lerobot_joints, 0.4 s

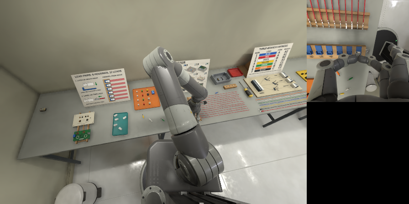R joints -27 67 -48 121 69 50 76, 448 -130 85, -7 -1 -100, -98 -19 7, 0, tips 0 -13 158, 30 95 176, 0 9 160, -30 94 176. Torso joints 913. Base. Camera 9 157 988, 53 0 -85, 1 -100 0
{"j1.pos": -26.7, "j2.pos": 66.9, "j3.pos": -48.1, "j4.pos": 120.7, "j5.pos": 68.9, "j6.pos": 50.2, "j7.pos": 75.8, "grip.pos": 0, "thumb_x.pos": 0.0, "thumb_y.pos": -13.0, "thumb_z.pos": 158.5, "index_x.pos": 30.3, "index_y.pos": 94.6, "index_z.pos": 176.1, "middle_x.pos": 0.0, "middle_y.pos": 9.4, "middle_z.pos": 160.1, "ring_x.pos": -30.3, "ring_y.pos": 94.5, "ring_z.pos": 176.3, "t1.pos": 913.5, "forward.pos": 0.0, "left.pos": 0.0, "turn_left.pos": 0.0}

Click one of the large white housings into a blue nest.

{"j1.pos": -26.0, "j2.pos": 68.4, "j3.pos": -46.3, "j4.pos": 120.8, "j5.pos": 72.4, "j6.pos": 48.7, "j7.pos": 73.8, "grip.pos": 0, "thumb_x.pos": 0.0, "thumb_y.pos": -5.9, "thumb_z.pos": 154.2, "index_x.pos": 30.3, "index_y.pos": 94.7, "index_z.pos": 176.0, "middle_x.pos": 0.0, "middle_y.pos": -2.2, "middle_z.pos": 153.2, "ring_x.pos": -30.3, "ring_y.pos": 94.6, "ring_z.pos": 176.3, "t1.pos": 913.4, "forward.pos": 0.3, "left.pos": 0.0, "turn_left.pos": 0.0}
